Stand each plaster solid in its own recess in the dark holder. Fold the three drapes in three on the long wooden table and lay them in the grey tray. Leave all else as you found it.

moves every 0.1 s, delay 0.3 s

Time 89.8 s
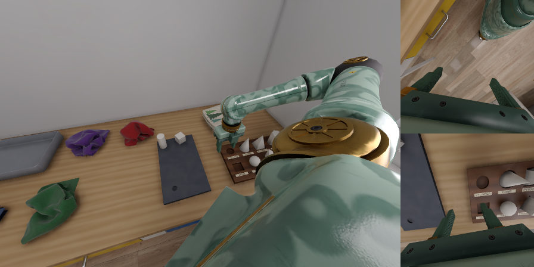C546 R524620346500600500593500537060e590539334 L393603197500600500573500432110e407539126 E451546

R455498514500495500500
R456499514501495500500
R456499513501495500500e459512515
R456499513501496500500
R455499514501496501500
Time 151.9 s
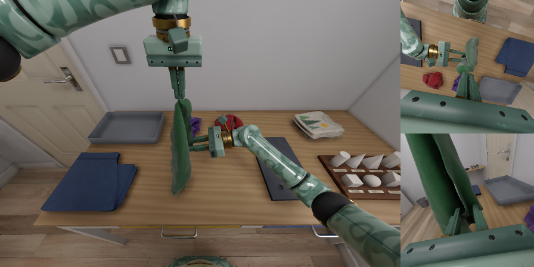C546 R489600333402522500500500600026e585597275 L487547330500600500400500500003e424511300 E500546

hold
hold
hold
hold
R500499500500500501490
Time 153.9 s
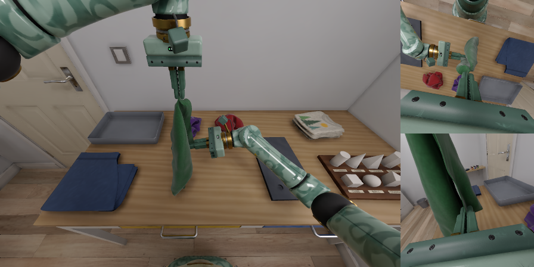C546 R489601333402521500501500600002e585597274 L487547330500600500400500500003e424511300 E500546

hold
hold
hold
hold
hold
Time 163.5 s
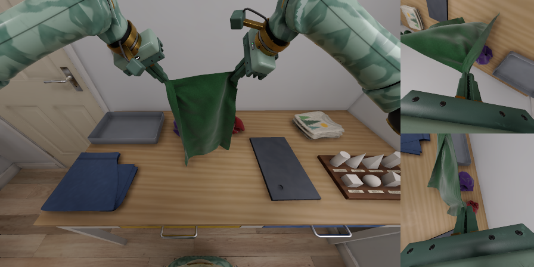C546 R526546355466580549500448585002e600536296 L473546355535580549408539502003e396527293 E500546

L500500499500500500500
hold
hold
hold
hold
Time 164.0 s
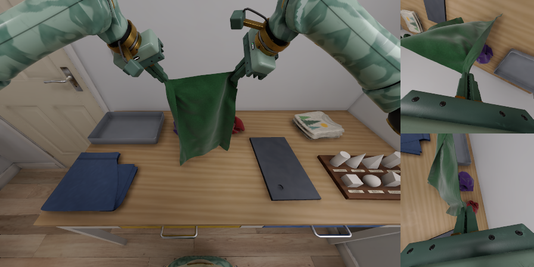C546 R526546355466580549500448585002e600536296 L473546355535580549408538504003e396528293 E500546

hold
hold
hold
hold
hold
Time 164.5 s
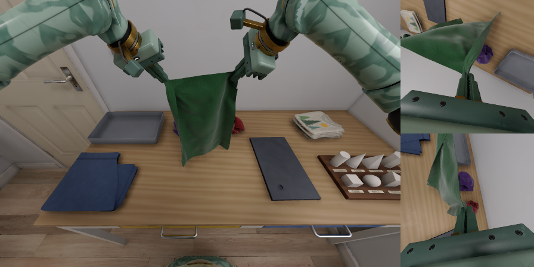C546 R526546355466580549500448585002e600536296 L473546355535580549408538504003e396528293 E500546

hold
hold
hold
hold
hold
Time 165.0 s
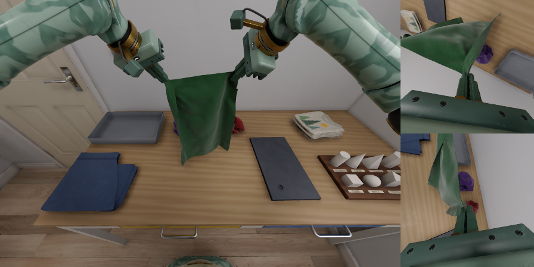C546 R526546355466580549500448585002e600536296 L473546355535580549408538504003e396528293 E500546

hold
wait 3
L500498499501503502500
L500498499503507504500
L499497499505511507500
L499497500506513508500
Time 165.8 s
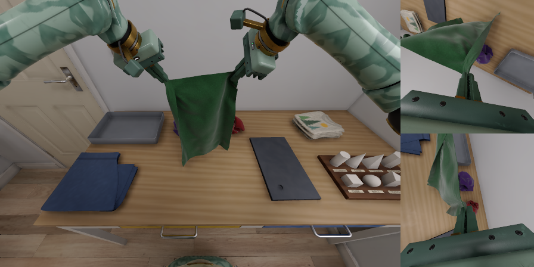C546 R526546355466580549500448585002e600536296 L473546355535580549408538504003e396527293 E500546

L499496500506514509500
L499496499506515509500
L499495499506515509500
L499496499506515509500
L499496500507515509500
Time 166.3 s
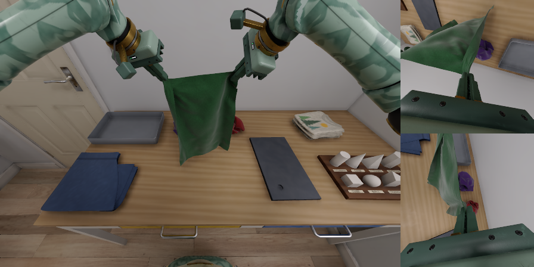C546 R526546355466580549500448585002e600536296 L472545355534580549407524527003e396528293 E500546

L499496500507514508500
L499496499506513507500
L499497499504511507500
L499498499503508505500
L500498500503506504500
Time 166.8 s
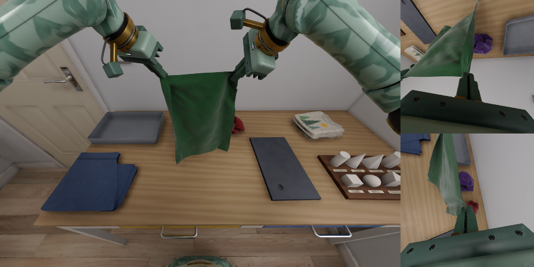C546 R526546355466580549500448585002e600536296 L472543355535580549415505553003e396529293 E500546

hold
L500499499
hold
hold
hold
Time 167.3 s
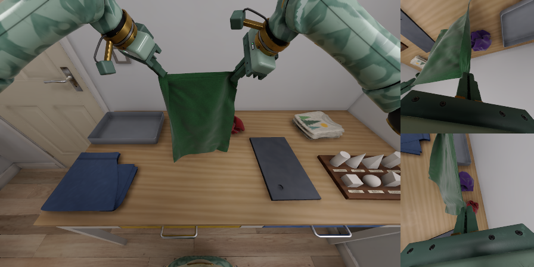C546 R526546355466580549500448585002e600536296 L472542355535580549422496562003e397529294 E500546

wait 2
R501500505501500500500 L500500505
R501501512 L500501511501500500500
R500503519502500500500 L500503519502501500500
R499504523503500500500 L500504524503500500500e509503506
R500505524503500500500 L500505524
R500506521 L500507520502500500500
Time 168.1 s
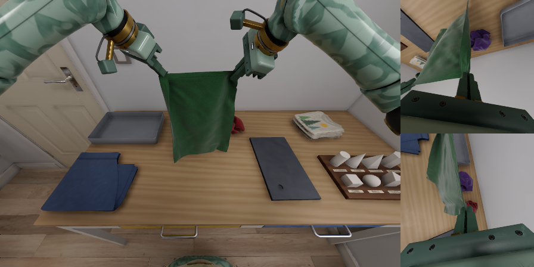C546 R526546358466580550500447585002e598537297 L472543358535580549422496562003e398530295 E500546

R500511513 L500512513
R500515505500500500500 L500515506500500500500
R500518496498500500500 L500518496498500500500
R501519489497500500500 L499519488497500501500
R501516483496500500500 L499516482496500501500
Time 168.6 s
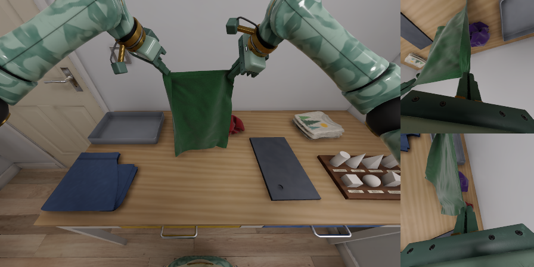C546 R526551368466579552500445584002e594541299 L472547369535579551422494562003e402534297 E500546

R500513478496501499500 L500513478495500501500
R500510475496501499500 L500510476496500501500
R500509474496500499500 L499508474496500501500
R501508474496500499500 L499507473496499501500
R501508473496500499500 L500507473496499501500
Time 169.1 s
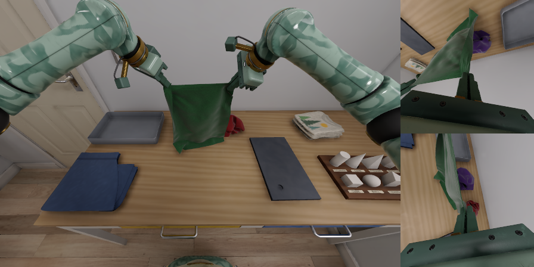C546 R526560361467582547501450587002e599544296 L471556361534582546422497562003e398536295 E500546

R500507473496500499500 L500508473496500501500
R500507473496500499500 L500508473495500501500
R500507474496500499500 L499508474495500501500
R500508474496500500500 L500507474496500501500
R500508474496500500500 L500507474496500501500
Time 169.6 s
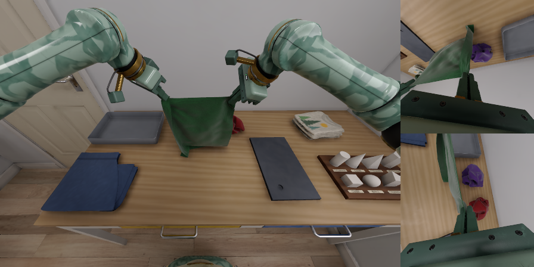C546 R526564348469585542500456590002e604544293 L471560348532585541421500561003e393536292 E500546

R500508473495501499500 L500508473496500501500
R500508474495501499500 L500509474496500501500
R500510475496500499500 L499509475496500501500
R501512476496500499500 L500511476495500501500
R501515478495500499500 L500514478495500501500
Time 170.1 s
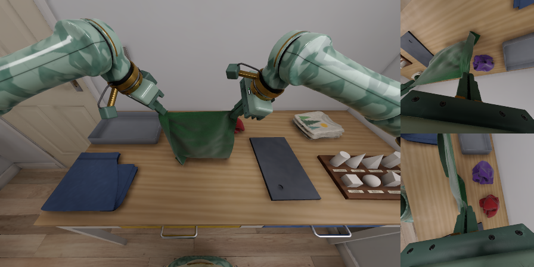C546 R526569334470588536501462593002e607543291 L471565334530588535421503561003e389535289 E500546

R500517480494500499500 L500518480495499501500
R499519481494500498500e499509500 L500519481494499501500
R500520481495500498500 L500519481494500502500
R500520481495500499500 L500519481495500502500
R501519482495500499500 L500520481495500501500
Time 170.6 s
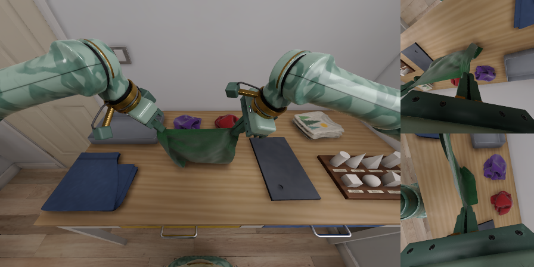C546 R526576323472592529501470595002e609545289 L471573323529592528420507560003e387537287 E500546

R500519481494500499500 L500520481495500501500
R500520481494501499500 L499520482494500501500
R500520482495501498500 L499519481494500502500
R500520482495500498500 L500519482494500502500
R500520482494500498500 L500520482494500502500
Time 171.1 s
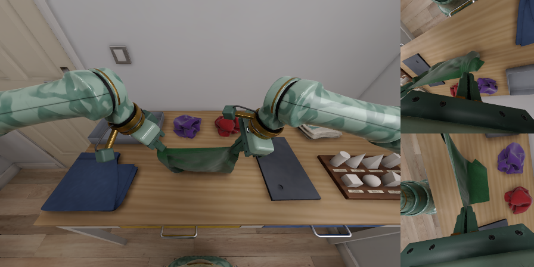C546 R526587313474594520500480598002e610550288 L471583313526595519420510558003e386541287 E500546

R500521483494500498500 L500521483494500502500
R500521484494500498500 L500521483494500502500
R500521484494500498500 L500521483494500502500
R500521484494500498500 L500521483494500502500
R500522483494500497500 L500521484494500503500
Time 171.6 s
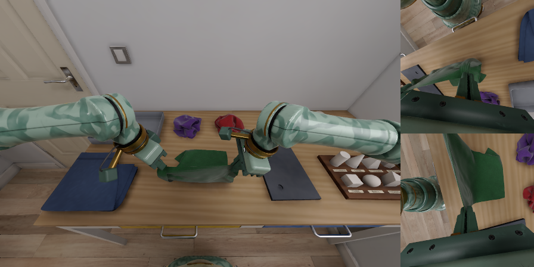C546 R526598304477597511500489599002e609555287 L471594304523597509419514557003e387546287 E500546

R500521484494500497500 L500521484494500503500
R500521484493500498500 L500521484494500502500
R500521484494500498500 L500521484494500502500
R501519485495500498500 L500519486495500502500
R501515488496500498500 L500516487496500502500
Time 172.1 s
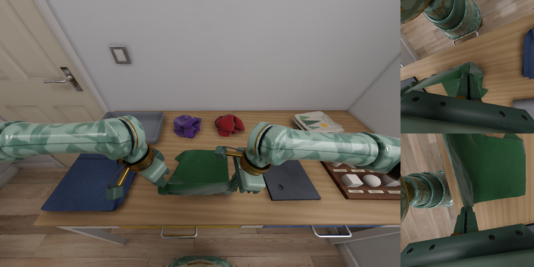C546 R526610296482598500500500600002e607561287 L471606296518598498418516555003e389552287 E500546

R500512491496500499500 L500511491497500501500
R500508494497500499500 L499508493498500501500
R500504496 L499504496
L500501498499500500500
hold
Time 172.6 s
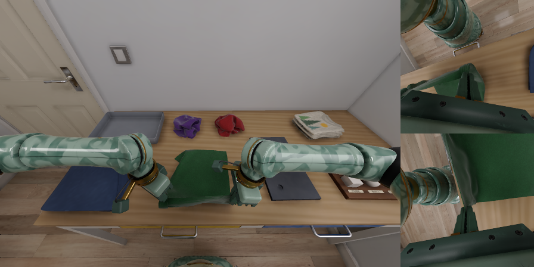C546 R526618290485598491500509600002e606565286 L471614290515598491418518554003e390556287 E500546

hold
hold
R500499504499500500500 L500499504
R500499509498500500500 L500499510499500500500
R500500514497500500500 L500500517497500500500
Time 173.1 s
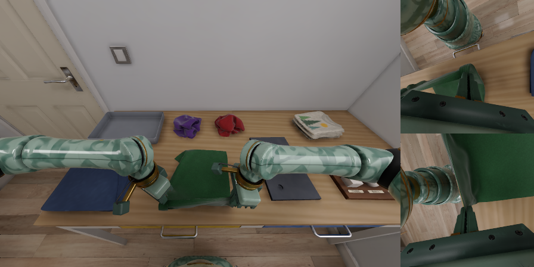C546 R526619289485598491500510600002e606565286 L471615289515598490418518554003e391557287 E500546

R500501518497500500500 L500501520497500500500
R500501519497500500500e495503503 L500502522497500500500
R500502519497500500500 L500504522497500500500
R500505518497500500500 L500505521497500500500
R500506519497500500500 L501506520497500500500
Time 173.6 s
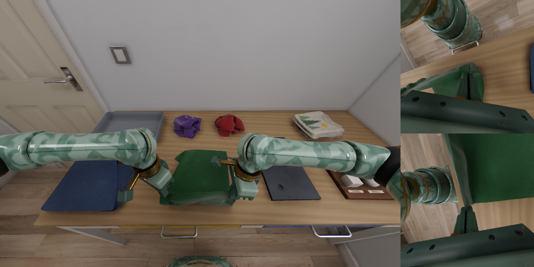C546 R526619296485598486500514599002e605565287 L471615296515598486418520553003e392556289 E500546

R500506517497500500500 L500508519497500500500
R500507517497500500500 L500509519497500500500
R499509516497500500500 L500510518497500500500
R500510516496501500500 L500511517497500500500e511502506
R500510515496501500500 L501512517497500500500
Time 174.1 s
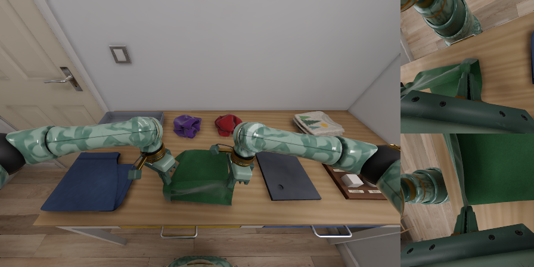C546 R526622305485597480500520598002e601566289 L471618307515597480418524551003e396558291 E500546

R500511514497500500500 L500513516497500500500
R500512513497500500500 L500514515497500500500
R500512513497500500500 L500514515497500500500
R500513512497500500500 L500515513497500500500
R500515511497500500500 L500517512497500500500
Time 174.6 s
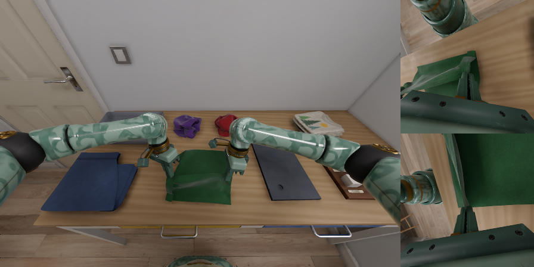C546 R526628313485595473500527596002e596569291 L471625316515595473418527550003e402561294 E500546

R500515510497500500500 L500518511497499500500
R500516509497500500500 L500518511497499500500
R500517508497500500500 L500519510497500500500
R500517507497500499500 L500519508497500500500
R500515506498500499500 L500518506498500500500
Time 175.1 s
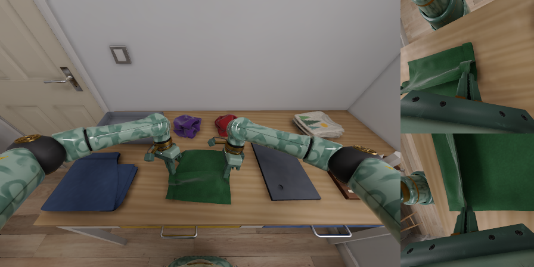C546 R526635320485593467500533594002e589572293 L471634323515593467417530548003e410566296 E500546

R500514504498500500500 L500515504498500500500
R500511502 L500512502
R500507500499500500500 L500508501499500500500
R500503500 L500504501
hold
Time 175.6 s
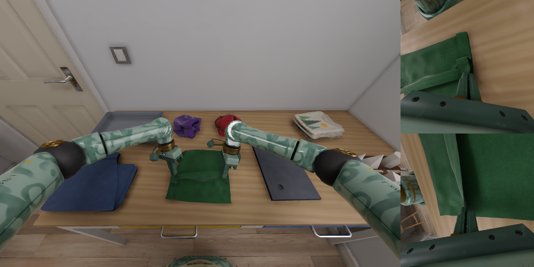C546 R526644323485591462500538592002e583576293 L471643327515591462418533546003e417571296 E500546

hold
hold
L500500499500500500522
hold
hold
hold
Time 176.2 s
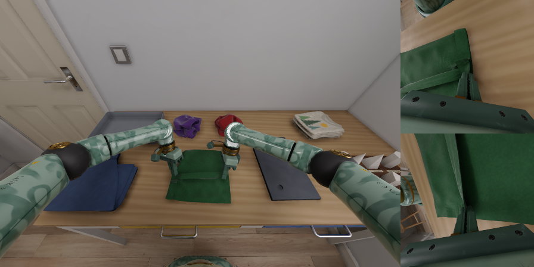C546 R526645323485591462500539592002e583577293 L471645327515591462417533546003e418572296 E500546

hold
hold
R500494500 L499490503
R500488500 L497480506
R498481500 L494475507500497501500
R496476500501500499500 L491475505500493503503
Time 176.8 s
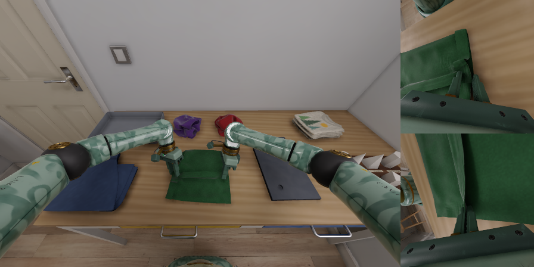C546 R526645323485591462500539592002e583576293 L471645327515591461418533546025e418571297 E500546

R495473501504500498500 L489479502500488504500
R494473502506500498500 L487483500499485505505
R493474502507499498500 L486487499499483506500
R493475503507499497500 L486489499499482506507e484486498
R493475503508499497500 L486490499499482506500
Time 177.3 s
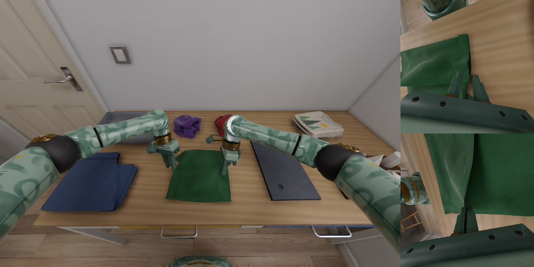C546 R525634323487593466501535594002e586570296 L467633330516592464411529535025e411564297 E500546

R492474503508500497500 L485489498499482506500
R492474503508500497500 L485489498499482506500
R492474503508499497500 L486489498499483506504
R492474503508499497500 L486490499499483506500
R492474503507499497500 L486490498500483507500
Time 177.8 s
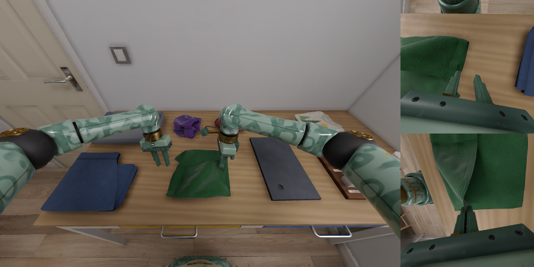C546 R521621325492597479502521598002e586561299 L459628330517593467402519504032e402558295 E500546

R492474503507499497500 L485489498500482507500
R492474503508500497500 L485489498499482506504
R493473503507500498500 L486490498499483506500
R494473502506500498500 L487490498499483505500
R494473502504500499500 L489490499498483503500
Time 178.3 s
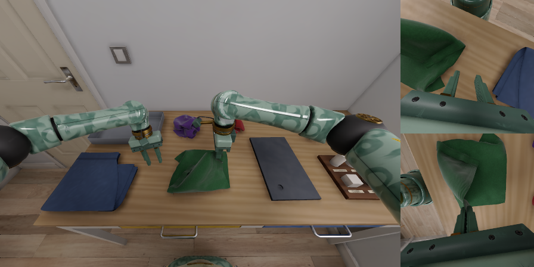C546 R516607327498600493501507600002e583551302 L452622329516595472404508472040e395552292 E500546

R494473501503500500500 L492491498496484499500
R495473502502500500500 L495492499495486495500
R495472502502500500500 L497493499494486491500
R495472501502500500500 L499493499494486489500
R496473501502500500500e495484501 L500493499494486489500
